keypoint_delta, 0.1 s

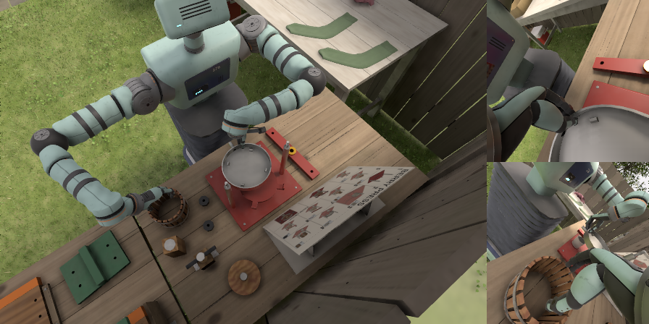R -322 830 261, 0 100 0, 75 0 66, 64, tips 13 1 104, 18 78 105, 4 78 105. L -48 845 477, 8 94 -34, 20 -35 -91, 0, tips 13 -36 104, 18 -45 105, 4 -46 105. Base. Camera 966, -5 90 43, 100 5 0

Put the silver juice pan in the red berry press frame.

R500500500497500498504500504t500500500i500500500m500500499 L511500487499498497499499496t505464476i498524486m500516490 B500500500
